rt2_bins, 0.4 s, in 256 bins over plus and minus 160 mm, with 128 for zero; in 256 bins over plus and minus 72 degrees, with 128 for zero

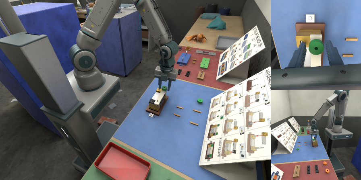R 207 -395 99, 0 0 -100, 3 -100 0, 39. Base. Camera -372 -514 588, 67 35 -66, 42 -90 -5

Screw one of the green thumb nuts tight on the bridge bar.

0 127 128 127 128 128 162 222 128 128 128
